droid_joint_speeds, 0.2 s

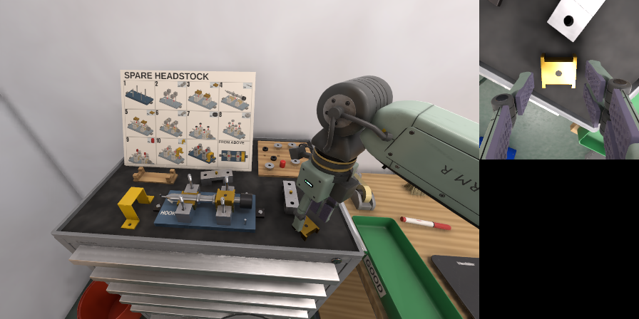R joints 99 110 -56 128 -53 101 6, 492 -129 1011, 0 0 -100, 55 -83 0, 54. Torso joints 605. Base. Camera 242 6 1348, 79 5 -61, 7 -100 0

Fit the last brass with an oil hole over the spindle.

[0.00, -0.02, -0.04, 0.04, -0.04, -0.03, 0.01, 0.55, 0.000, 0.000, 0.000, 0.00]
